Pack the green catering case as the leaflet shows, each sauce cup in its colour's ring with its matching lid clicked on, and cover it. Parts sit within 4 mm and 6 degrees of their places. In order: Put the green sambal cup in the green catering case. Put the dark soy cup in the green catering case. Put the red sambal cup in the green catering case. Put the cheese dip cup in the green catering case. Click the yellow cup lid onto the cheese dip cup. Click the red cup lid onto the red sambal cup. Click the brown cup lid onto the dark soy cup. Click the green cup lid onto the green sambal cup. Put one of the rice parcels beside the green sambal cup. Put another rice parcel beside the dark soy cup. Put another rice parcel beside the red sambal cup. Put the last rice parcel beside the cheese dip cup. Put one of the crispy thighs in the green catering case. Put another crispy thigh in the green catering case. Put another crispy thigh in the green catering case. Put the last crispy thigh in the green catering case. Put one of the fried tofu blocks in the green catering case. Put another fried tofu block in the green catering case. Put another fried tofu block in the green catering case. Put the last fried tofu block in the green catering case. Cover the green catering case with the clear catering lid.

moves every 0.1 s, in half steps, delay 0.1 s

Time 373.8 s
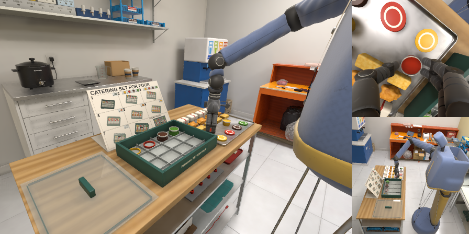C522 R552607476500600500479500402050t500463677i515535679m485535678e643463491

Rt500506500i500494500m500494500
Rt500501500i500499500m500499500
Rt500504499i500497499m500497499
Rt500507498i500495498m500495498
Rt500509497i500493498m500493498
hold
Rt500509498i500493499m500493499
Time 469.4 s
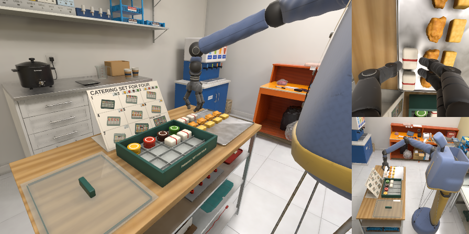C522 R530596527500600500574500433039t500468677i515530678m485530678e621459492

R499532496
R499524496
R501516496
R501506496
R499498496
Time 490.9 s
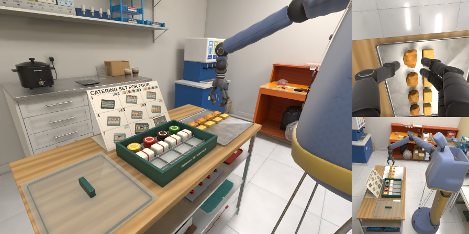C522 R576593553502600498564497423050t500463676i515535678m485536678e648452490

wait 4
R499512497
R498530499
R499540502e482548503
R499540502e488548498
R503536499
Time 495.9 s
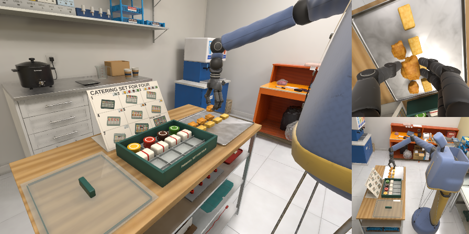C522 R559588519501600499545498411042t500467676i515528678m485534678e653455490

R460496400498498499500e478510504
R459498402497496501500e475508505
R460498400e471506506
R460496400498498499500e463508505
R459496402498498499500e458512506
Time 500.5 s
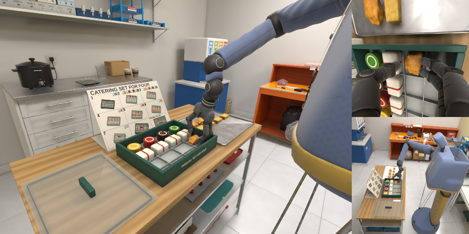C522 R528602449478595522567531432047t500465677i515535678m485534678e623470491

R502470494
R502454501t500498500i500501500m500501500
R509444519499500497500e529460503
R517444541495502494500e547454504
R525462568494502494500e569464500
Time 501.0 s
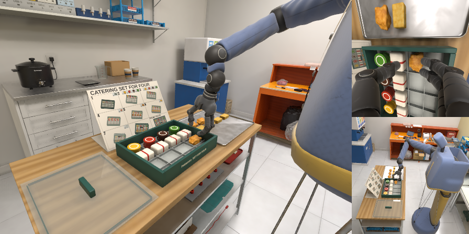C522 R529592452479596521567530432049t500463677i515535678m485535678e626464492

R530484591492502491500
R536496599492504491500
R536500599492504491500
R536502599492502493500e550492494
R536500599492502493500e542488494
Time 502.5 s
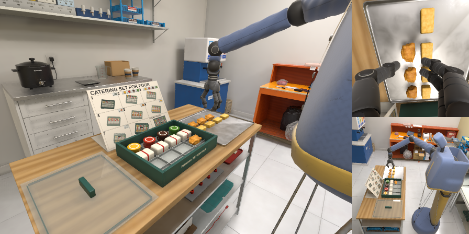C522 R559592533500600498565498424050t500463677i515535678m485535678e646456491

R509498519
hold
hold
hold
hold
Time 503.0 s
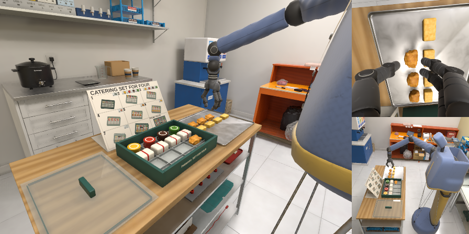C522 R560593536501600498564497423050t500463677i515535678m485535678e645456491

R499516496
R501534496
R501540496
R501540498
R501536496
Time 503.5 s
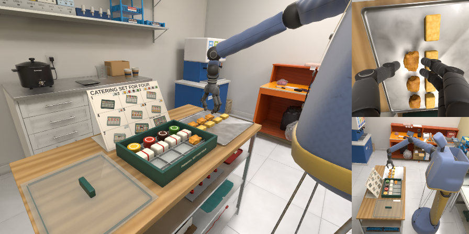C522 R560600535502600498564497423050t500463677i515535678m485535678e643459491

R499528497
R499520497
R499514497500502500500
R495510503
R491510508502506501500
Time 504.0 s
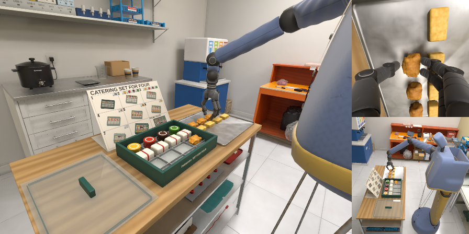C522 R560608536502600497563497423050t500463677i515535678m485536678e640464491

R493506510502514501500
R497500510500524500500e483510501
R502496507500530500500e492510500
R506496502502532501500
R507496498502520501500
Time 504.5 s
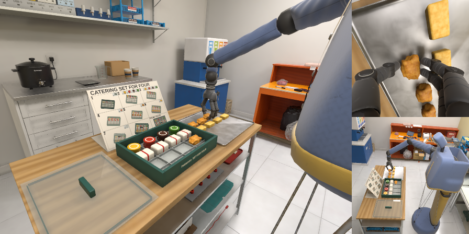C522 R559610539501600498544497410050t500463677i515535678m485536678e639466491

R503496497500506500500
hold
Rt500504500i500496500m500497500
Rt500505500m500496500
Rt500501500i500496500m500501500
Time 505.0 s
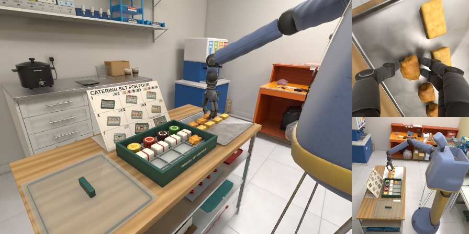C522 R560610539501600497542497409047t500465677i515533678m485535678e639467491

Rt500499500i500496500m500501500
Ri500496500
Ri500496500
Ri500496500
Rt500504499i500499500m500498500
Rt500508498i500497499m500495499
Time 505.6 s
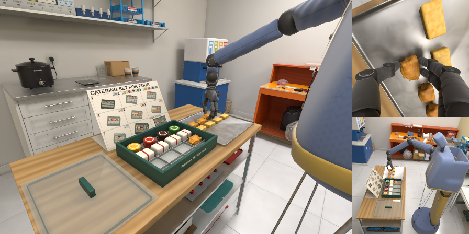C522 R560610539501600497542497409046t500463677i515529678m485536678e639467491

Rt500511497i500494498m500492498
Ri500493498m500493499
Rt500509498i500492498m500493499
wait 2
R499492497
R499486497
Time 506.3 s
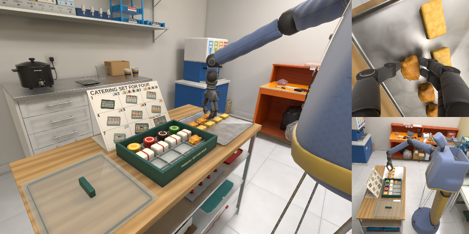C522 R560610539501600497542497409042t500466676i515528678m485534678e639467491

R501472498
R501454496
R500432494
R494420486e511462499
R483424459500498500500
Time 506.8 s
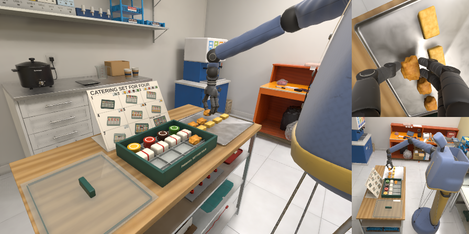C522 R560598538501600498542498409042t500466676i515528678m485534678e644460491

R471440430
R464466414499498497500
R461486404498496499500
R459496402
R459498402498498499500e476502503
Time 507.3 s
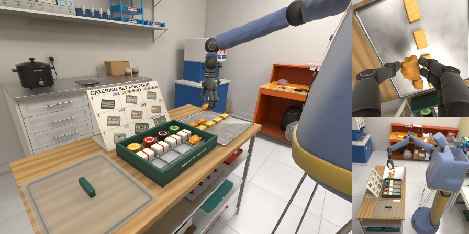C522 R552588520501600498544498410042t500466676i515528678m485534678e646456491

R459496402498498499500
R459496402
R462498400498498499500
R459496402498496499500e459506504
R461496402e457504503
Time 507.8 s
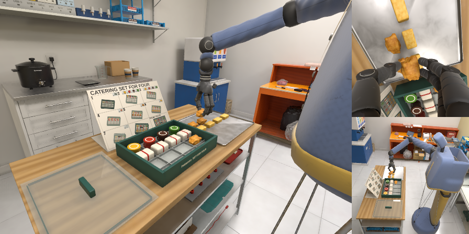C522 R541588493501600498545498411042t500466676i515528678m485534678e639458492

R459496402500498500500e453510502
R459496404500498500500e451508502
R461498402497496501500e446512500
R461498402e448514499
R461496402e436510497
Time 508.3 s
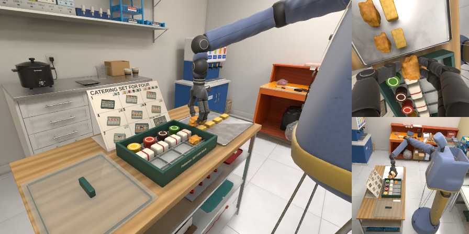C522 R529588464501600498548498412042t500466676i515528678m485534678e621459492

R459498402500498500500
R461498402500496500500
R463496411
R470504422498498499500
R480514448
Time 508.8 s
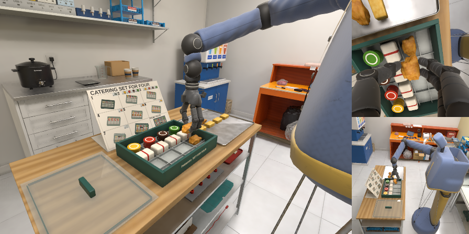C522 R519588440501600498550498413042t500466676i515528678m485534678e605462491

R490522472
R495514488
R500502494
hold
hold
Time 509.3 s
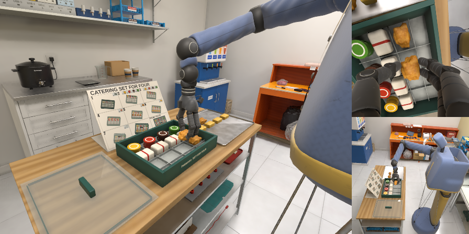C522 R516592433501600498550497413042t500466676i515528678m485534678e598466489

hold
R501516498e499510497
R503536497500498500500e499518497
R503548497
R501550496
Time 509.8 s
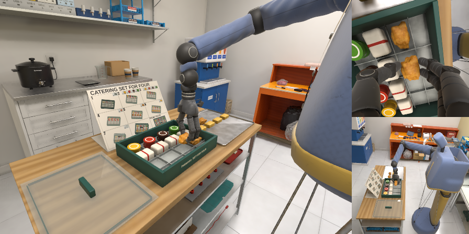C522 R516599433502600497551497414042t500466676i515528678m485534678e597469489

R501542496
R501526496t500506499i500495499m500495499
R501510496t500502500i500498500m500498500
R501500496502500501500t500499500i500501500m500501500
R499494496509498505500t500499500i500502500m500502500
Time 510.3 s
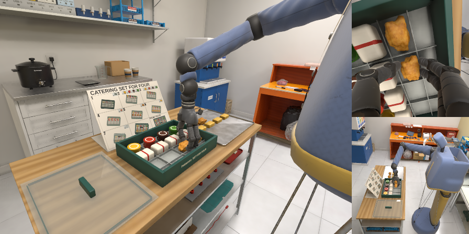C522 R516606432502600497551497414043t500465676i515528678m485534678e597474488

R500490494517494512500
R499486489521488515500
R498486487521482515500i500504500m500499500
R496486486522474515500i500504500e497494501
R494488486521470515500i500504500e502498501
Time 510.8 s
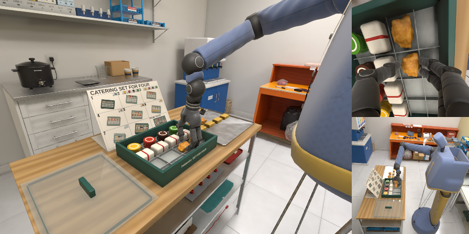C522 R515603431488598515562519424046t500464676i515532678m485535678e595473488

R492492491514480510500e508502502
R494496500508492507500
R493496502505498506500
R496496499503500503500
R498496499503502503500
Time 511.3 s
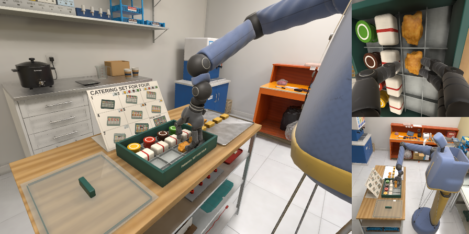C522 R514602431479596521567529432047t500464676i515535678m485534678e595473488

hold
R499498497502500501500
hold
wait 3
R501496496
R504490495
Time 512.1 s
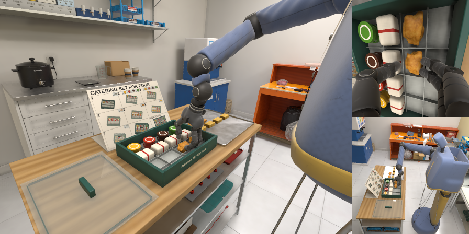C522 R513602431479595522566531432047t500464676i515535678m485534678e595473488

R504474495
R502456501t500499500i500501500m500501500
R507444519499500497500
R515442540495502494500
R526460566492502493500t500499500e585460516
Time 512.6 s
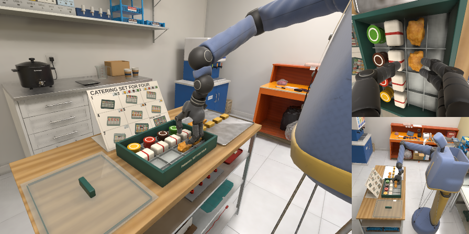C522 R515592434480596521567529431049t500464676i515535678m485535678e601465490

R533484590492502493500e600470514
R534496599492502493500
R534502599492504491500
R533502598492504491500
R534500599492502493500
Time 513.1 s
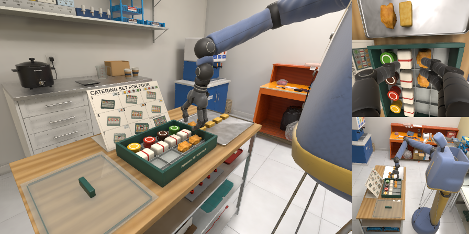C522 R523590457486598515567520428050t500463676i515536678m485535678e621460492

R536500599494502494500e561488500
R536502599494502492500
R534502599492504491500
R533500598492504493500
R534500599494502494500e517496499
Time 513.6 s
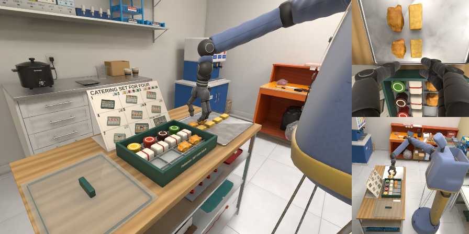C522 R533591485494600507566509425050t500463676i515536678m485535678e635458492

R535500597494502492500e504496499
R531500589494504492500e496500499
R528502578495502494500e494500500
R523502560497502495500
R517500541
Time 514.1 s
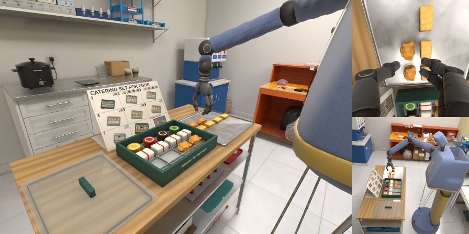C522 R542592512500600499565499424050t500463676i515536678m485535678e637457492

R506492523501500498500
hold
hold
hold
hold
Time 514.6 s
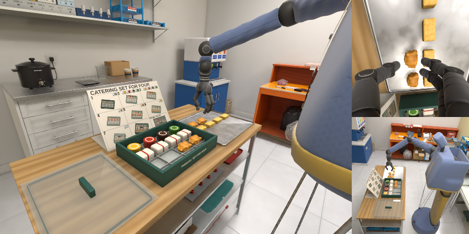C522 R544593518502600498564497423050t500463676i515536678m485535678e637457492

R501514496
R501532496
R501542498
R499542496
R499536496
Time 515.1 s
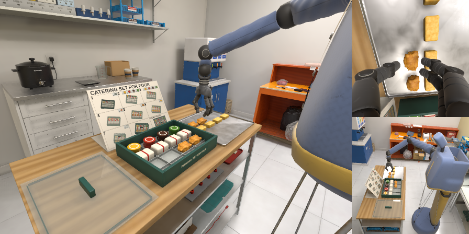C522 R544599517502600498564497423050t500463676i515536678m485535678e635460492

R501530496
R501520498
R498514499
R492512504500502500500
R491510508500506500500
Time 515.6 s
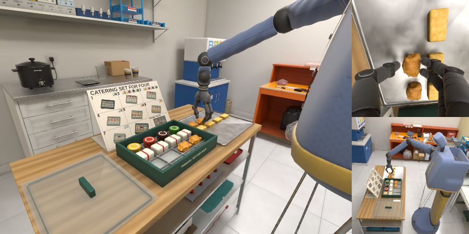C522 R544608518502600498564497423050t500463676i515536678m485535678e631466492

R493504510502514501500e485506500
R497500510502524501500
R503496505500530500500
R508496502500532500500
R506496500500520500500
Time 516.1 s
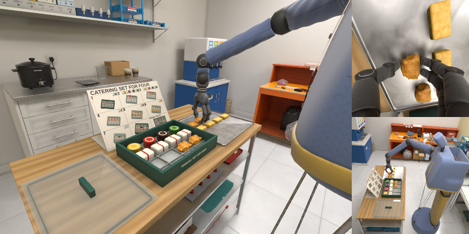C522 R543610521502600497547497412050t500463676i515536678m485535678e631467492

hold
hold
R499498497502500501500t500504500i500496500m500496500
hold
Rt500501500i500495500m500501500
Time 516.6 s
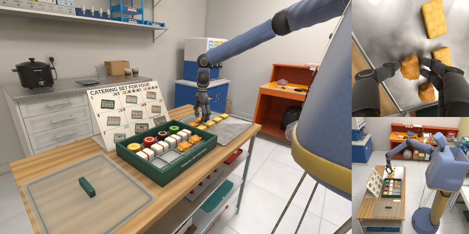C522 R543610521501600498542497409048t500464676i515534678m485535678e632467492

Rt500499500i500496500m500501500
Ri500496500
R501496496i500496500
Rt500502500i500499500m500499500
Rt500506499i500497499m500496499
Rt500510498i500495499m500493499
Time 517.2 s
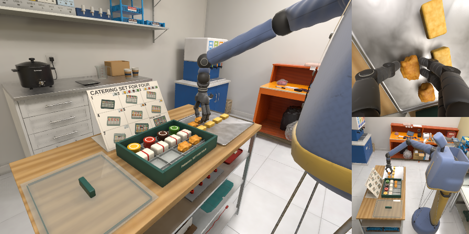C522 R544610521501600498542498409045t500464677i515529678m485535678e632467492

Rt500510497i500493498
Rt500510498i500492498m500492499
hold
Ri500492498
hold
hold
